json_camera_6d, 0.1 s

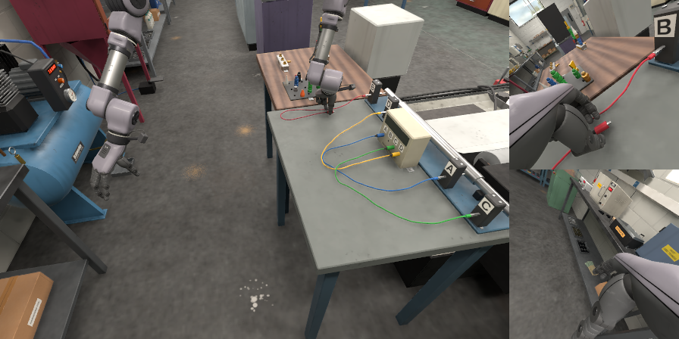R -421 46 850, 4 73 68, -60 57 -57, 96, tips 15 -12 123, 26 105 124, 5 106 125, -16 106 122, -40 102 103. L 335 -271 1213, 17 70 69, 2 70 -71, 27, tips 15 -26 124, 22 -68 125, 5 -68 125, -11 -40 66, -27 -38 60. Base. Camera 702, -6 -71 -70
{"right": {"position": [-0.421, 0.046, 0.850], "rotation": [0.800, 0.384, -0.461, -0.598, 0.567, -0.566], "gripper": 0.096, "thumb": [0.015, -0.012, 0.123], "index": [0.026, 0.105, 0.124], "middle": [0.005, 0.106, 0.125], "ring": [-0.016, 0.106, 0.122], "little": [-0.040, 0.102, 0.103]}, "left": {"position": [0.335, -0.271, 1.213], "rotation": [0.985, -0.135, -0.111, 0.016, 0.701, -0.713], "gripper": 0.027, "thumb": [0.015, -0.026, 0.124], "index": [0.022, -0.068, 0.125], "middle": [0.005, -0.068, 0.125], "ring": [-0.011, -0.040, 0.066], "little": [-0.027, -0.038, 0.060]}, "base": [0.000, 0.000, 0.000]}

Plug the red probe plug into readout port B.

{"right": {"position": [-0.421, 0.046, 0.850], "rotation": [0.800, 0.384, -0.461, -0.598, 0.567, -0.566], "gripper": 0.096, "thumb": [0.015, -0.012, 0.123], "index": [0.026, 0.105, 0.124], "middle": [0.005, 0.106, 0.125], "ring": [-0.016, 0.106, 0.122], "little": [-0.040, 0.102, 0.103]}, "left": {"position": [0.336, -0.266, 1.219], "rotation": [0.984, -0.136, -0.111, 0.017, 0.702, -0.712], "gripper": 0.027, "thumb": [0.015, -0.026, 0.124], "index": [0.022, -0.068, 0.125], "middle": [0.005, -0.068, 0.125], "ring": [-0.012, -0.040, 0.066], "little": [-0.027, -0.038, 0.060]}, "base": [0.000, 0.000, 0.000]}
